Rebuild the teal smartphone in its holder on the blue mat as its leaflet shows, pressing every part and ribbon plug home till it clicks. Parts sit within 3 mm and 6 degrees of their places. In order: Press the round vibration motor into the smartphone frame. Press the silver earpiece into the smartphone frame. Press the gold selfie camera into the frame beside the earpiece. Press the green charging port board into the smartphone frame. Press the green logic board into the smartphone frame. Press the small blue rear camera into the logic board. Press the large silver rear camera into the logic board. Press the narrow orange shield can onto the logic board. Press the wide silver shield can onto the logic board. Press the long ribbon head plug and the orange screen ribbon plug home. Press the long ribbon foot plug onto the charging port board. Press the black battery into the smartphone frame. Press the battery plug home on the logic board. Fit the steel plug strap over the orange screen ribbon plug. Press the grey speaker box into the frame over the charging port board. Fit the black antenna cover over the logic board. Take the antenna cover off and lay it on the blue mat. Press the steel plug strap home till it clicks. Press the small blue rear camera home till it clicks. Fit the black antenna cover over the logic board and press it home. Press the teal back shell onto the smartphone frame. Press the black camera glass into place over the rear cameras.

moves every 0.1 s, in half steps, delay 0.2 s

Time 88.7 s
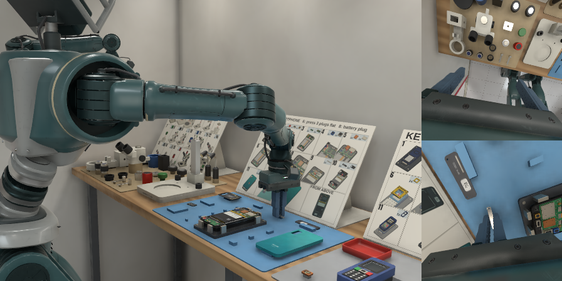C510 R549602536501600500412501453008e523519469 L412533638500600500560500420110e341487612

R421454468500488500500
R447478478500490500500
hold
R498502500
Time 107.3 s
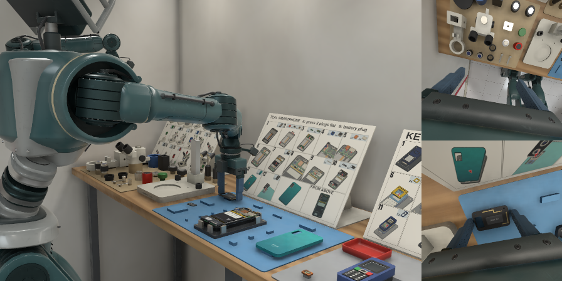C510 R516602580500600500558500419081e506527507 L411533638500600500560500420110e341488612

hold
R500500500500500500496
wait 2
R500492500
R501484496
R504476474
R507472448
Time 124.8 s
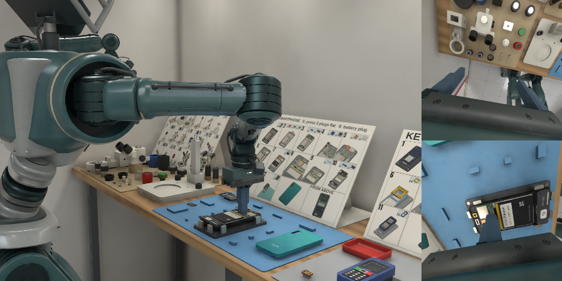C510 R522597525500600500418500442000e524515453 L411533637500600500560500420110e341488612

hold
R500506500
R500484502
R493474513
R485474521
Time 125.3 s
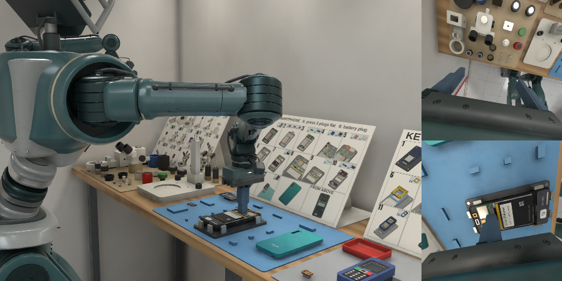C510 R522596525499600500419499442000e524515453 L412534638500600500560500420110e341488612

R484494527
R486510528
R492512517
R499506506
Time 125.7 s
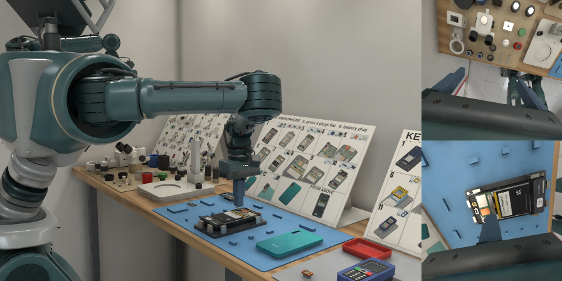C510 R519594530499600500419499442000e524514458 L411533638500600500560500420110e341488612

R500506500e501498504
R500510500e501500504
R500516500e501504504
R500520498
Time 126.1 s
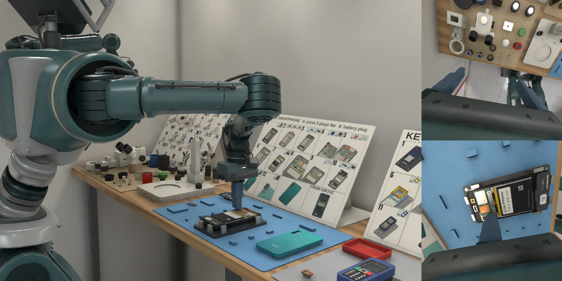C510 R519596531499600500419499442000e524514460 L411533638500600500560500420110e341487612

R500524498
R500530498
R500532498
hold
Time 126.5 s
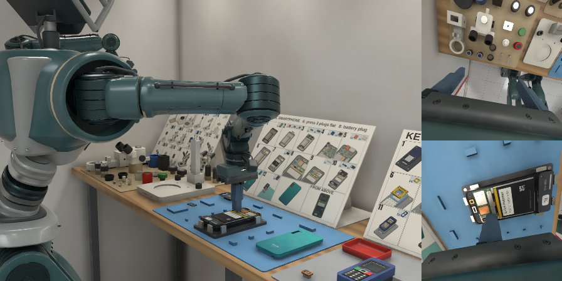C510 R519597531500600501419500442000e524515460 L411533637500600500560500420110e341487612

hold
R500520498
R500510498
R500498498
R500486500500496500500
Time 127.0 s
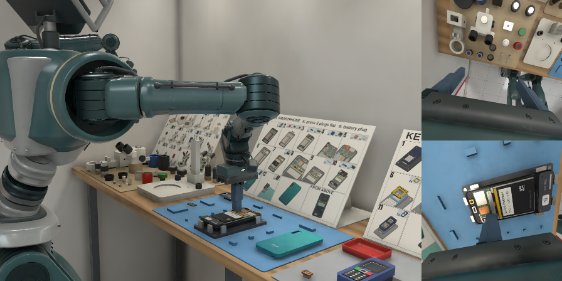C510 R519597531500600500419500442000e524515460 L411533637500600500560500420110e341487612

R505480507500478500500
R509480514500456500536
R513486523500434500500
R516492530500418500500
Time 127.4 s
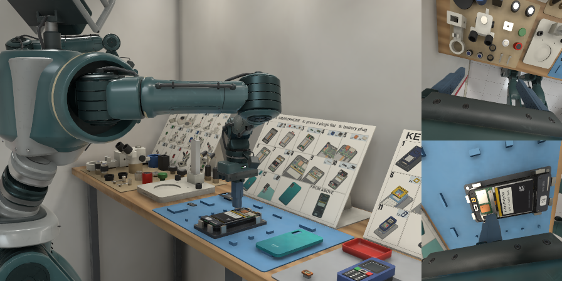C510 R519594532499600500426499433000e524514461 L411533638500600500560500420110e341487612

R518498531500410500500
R518502529500412500500
R515504526500426500500e496502526
R510504519500444500500e497500522
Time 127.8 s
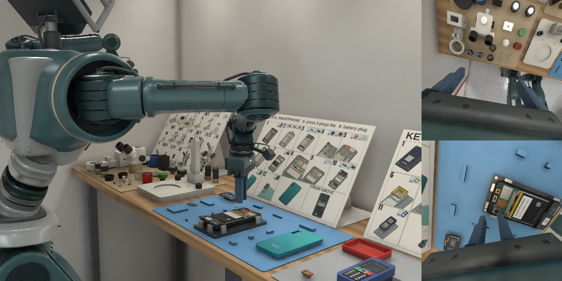C510 R523592538499600500479499402034e524515466 L411533638500600500560500420110e341487612

R506502510502470498500
hold
R500500500500500500500
hold
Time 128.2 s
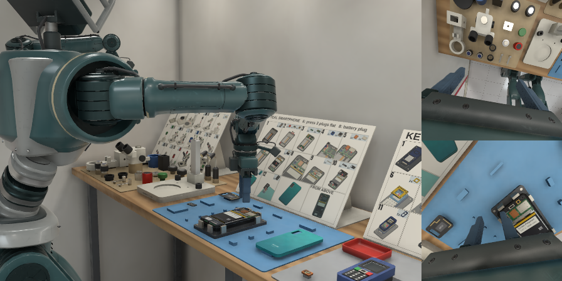C510 R525593542500600500513500401036e523515469 L411533638500600500560500420110e341487612

hold
R494502525500490500540
R488506555500480500540
R482512584500472500540
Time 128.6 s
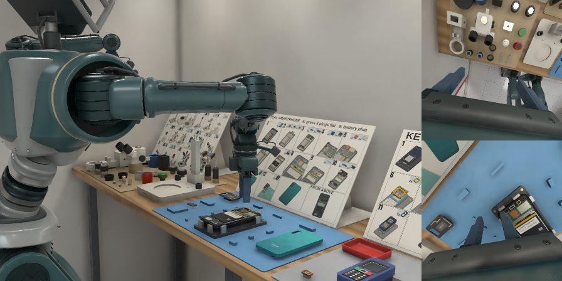C510 R525593542500600500514500401036e523515471 L411533638500600500560500420110e341487612

R480516600500464500536
R478520610500462500500
R479522608500464500500
R481522588500468498500
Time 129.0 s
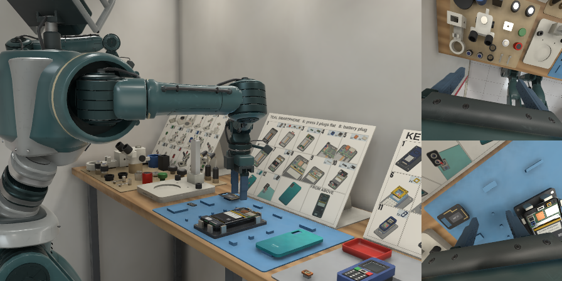C510 R520595562499600500537500407068e516520492 L411533638500600500560500420110e341487612

R486516564500476498500
R492510535500488500500
R497504512
hold
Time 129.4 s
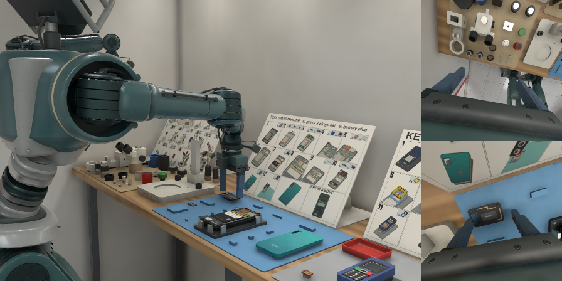C510 R516599578500600499555500416082e507524505 L411533638500600500560500420110e341487612

hold
R500506500502498498500
R500510500
R500512500500500500500
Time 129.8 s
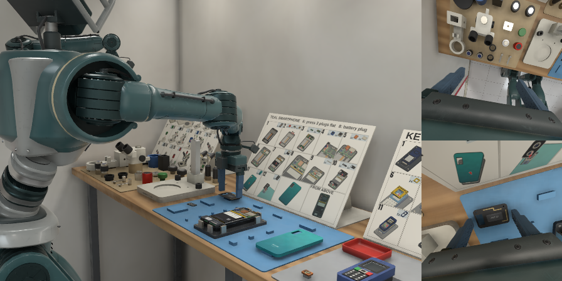C510 R516599580500600500556500417082e506525507 L411533638500600500560500420110e341487612

R500510500
hold
hold
R500500500500500500487
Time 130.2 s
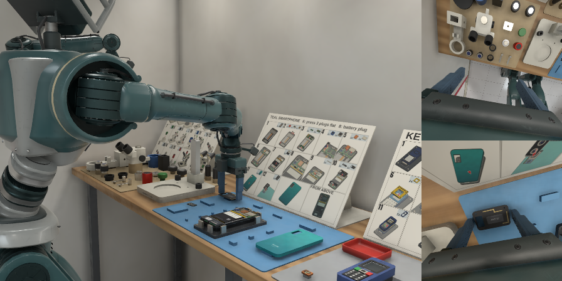C510 R516602580500600500557500418082e506526507 L411533638500600500560500420110e341487612

hold
hold
hold
hold
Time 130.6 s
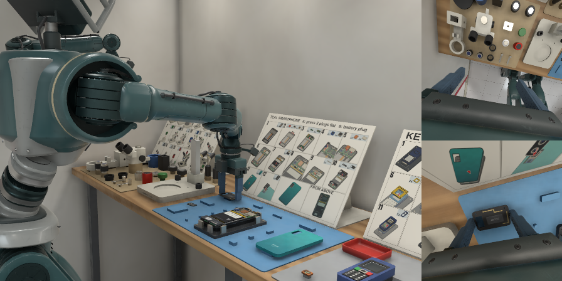C510 R516602580500600500557500418073e506526507 L411533638500600500560500420110e341487612

hold
R500492500
R501484496
R506476475
R510472447
R514470419
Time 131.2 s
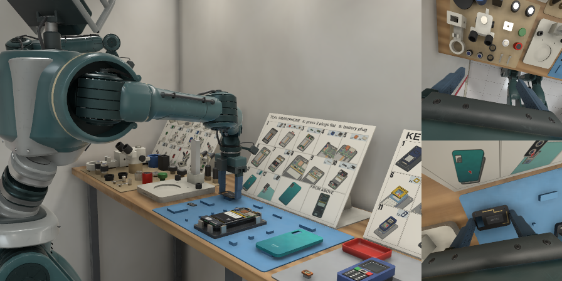C510 R516599579500600500557500418073e508524504 L411533638500600500560500420110e341487612

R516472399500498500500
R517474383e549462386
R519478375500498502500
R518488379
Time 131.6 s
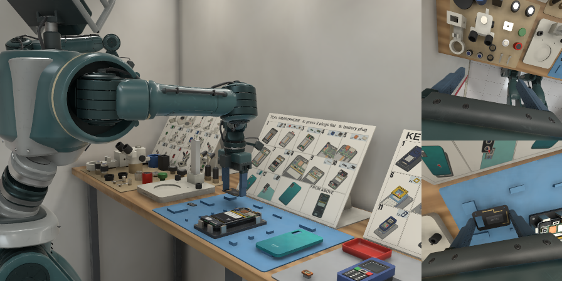C510 R519593559501600501557500418073e520516482 L411533638500600500560500420110e341488612

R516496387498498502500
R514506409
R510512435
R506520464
